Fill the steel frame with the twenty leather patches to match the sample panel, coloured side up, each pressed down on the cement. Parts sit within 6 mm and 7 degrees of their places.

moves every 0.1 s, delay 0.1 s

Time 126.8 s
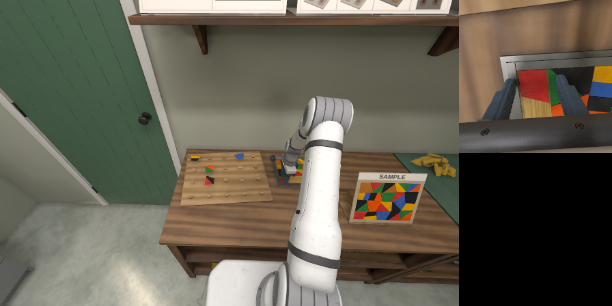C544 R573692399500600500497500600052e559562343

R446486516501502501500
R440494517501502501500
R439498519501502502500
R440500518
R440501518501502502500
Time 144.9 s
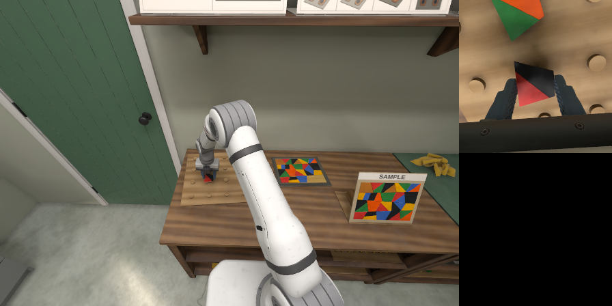C544 R474687395500600500600500494047e501562338

R515500500500495500500
R532500501500489500500
R550499502500484500500
R560499502500480500500
R565500502500478499500
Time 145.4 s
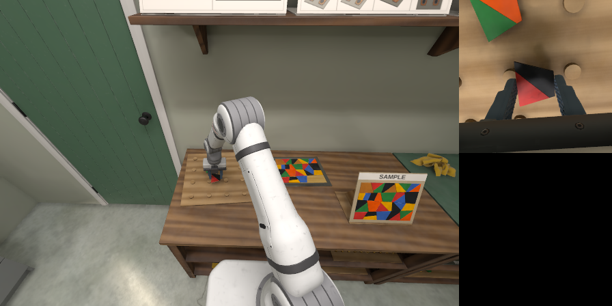C544 R485687396500600500600500508047e508559339

R567500502500478499500
R566499502500477500500
R566499502500477500500
R566500502500477499500
R566500502500478499500
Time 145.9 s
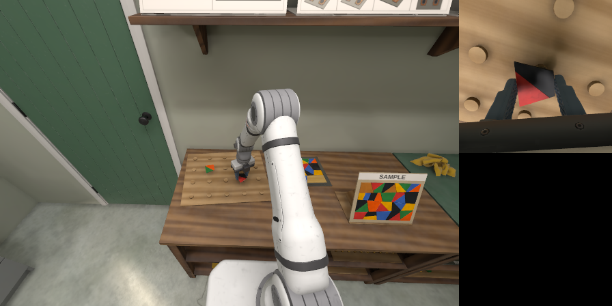C544 R520687396500600500588500547047e528555341

R566500502500478499500
R566500502500477500500
R565500502500477500500
R565500502501477499500
R565500502501477499500
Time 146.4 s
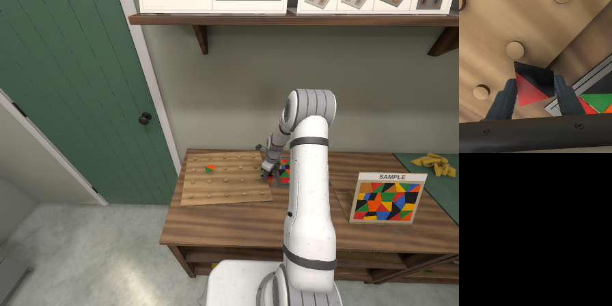C544 R555687397500600500562501578047e548556341

R566500502500477499500
R566500502500478500500
R565500502500478500500
R565499502500477499500
R564501502500478499500
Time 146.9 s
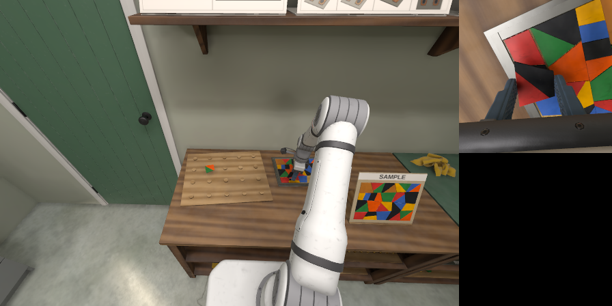C544 R590687398500600500525500597047e568561340

R554510502501481500500
R540518501501486500500
R521518500500492499500
R507513500
R500507500
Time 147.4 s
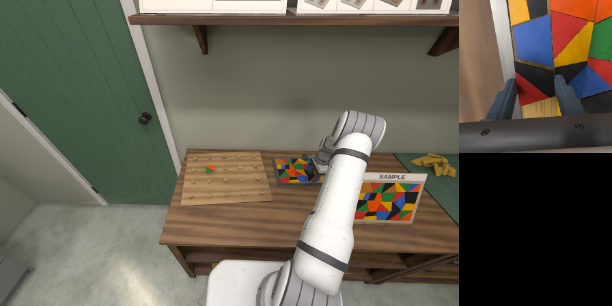C544 R614693398500600500496500600047e581571340

R499504500
hold
R499500500
hold
hold
R500500500500500500510
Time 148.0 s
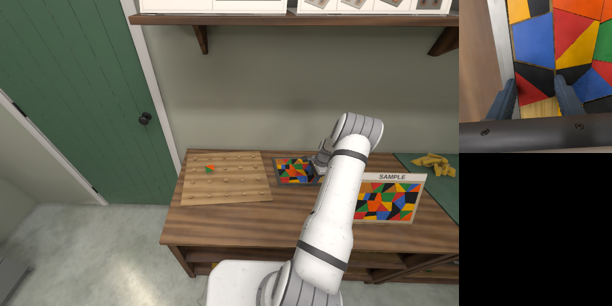C544 R614695399500600500496500600047e582572341

R500500500500500500504
hold
hold
hold
hold
R497498500500501500511
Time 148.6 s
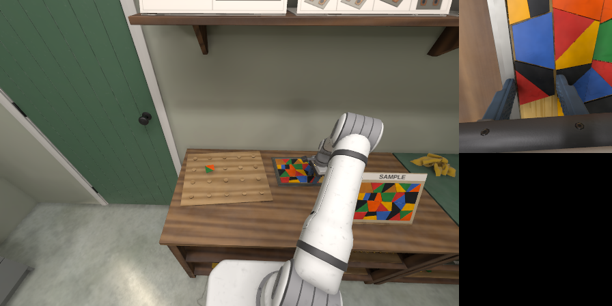C544 R615695399500600500496500600051e582573341

R485488502500504500500
R469477504501509500500
R452478506500514500500
R439487507500517500500
R434495508500518500500
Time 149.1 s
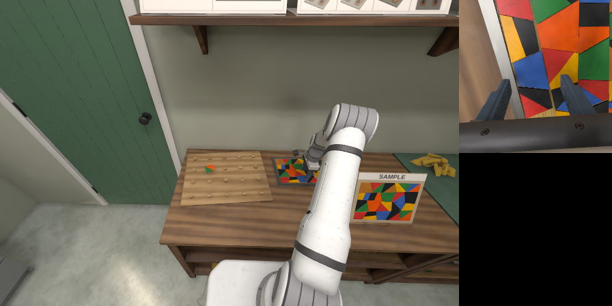C544 R599688401501600500511500599062e574565341

R433498508500519501500
R433500508500519501500
R434500508500519500500
R434499508500519500500
R434499507500519501500
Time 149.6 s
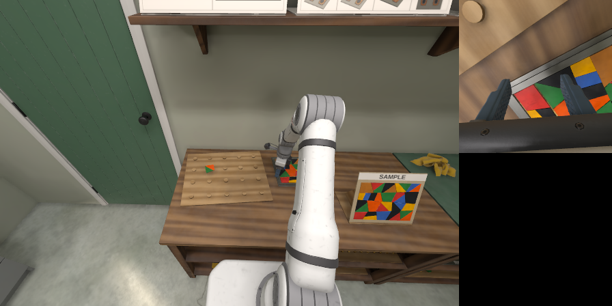C544 R564687405501600501544499590062e554561343

R433500508500519501500
R433501508500519501500
R433500508500519501500
R434500508500519501500
R434500508500518500500
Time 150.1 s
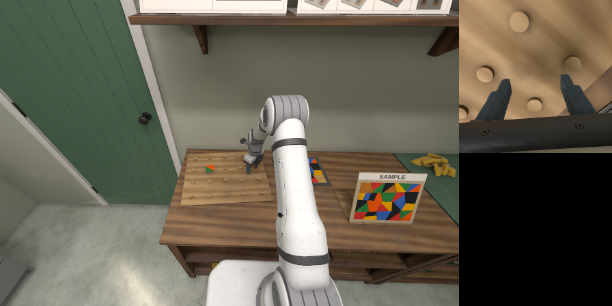C544 R529687410501600501572499569062e534561346

R434500508500518500500
R434500508500519501500
R434500508500519501500
R434500508500519501500
R435500508500518500500
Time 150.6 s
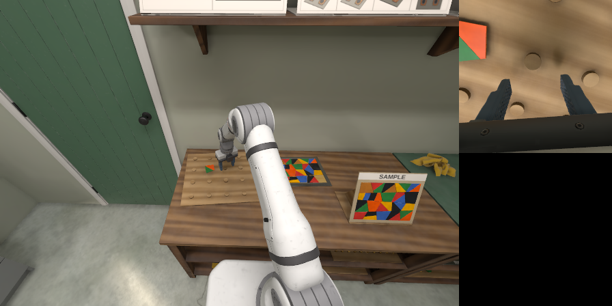C544 R493687414501600500591499541062e515568347

R446504506500515500500
R460508505500512501500
R479506503
R493502501
hold
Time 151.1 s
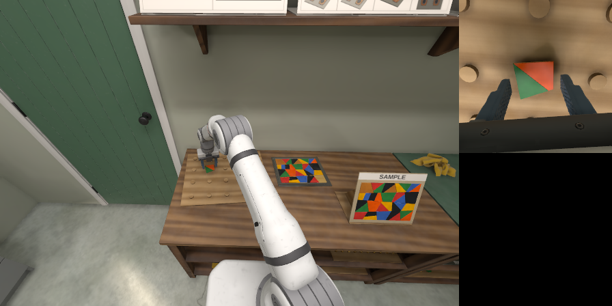C544 R472689417501600500598499521062e502578347

R500499500500500500500
hold
R500500500
R501501500
R501507500
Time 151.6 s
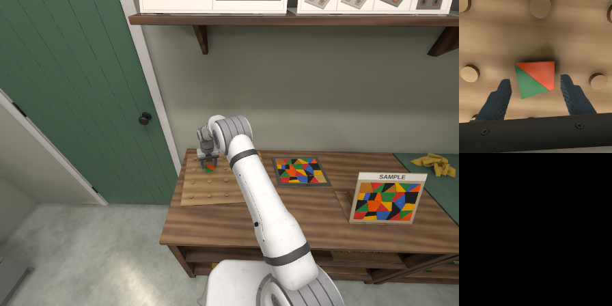C544 R472689417501600500598499521062e502578347

R500513500
R500511500
hold
hold
R500499499501500500485
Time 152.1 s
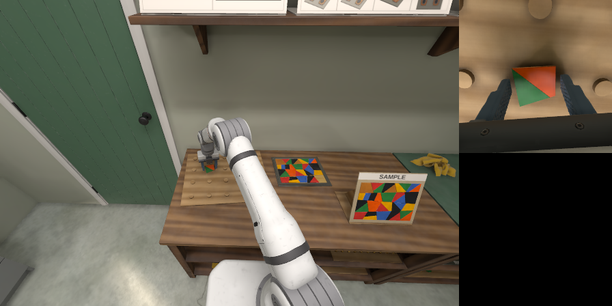C544 R472693417500600500598500521062e501581348

hold
R500500500500500500500
R500500500
hold
hold
R500498500
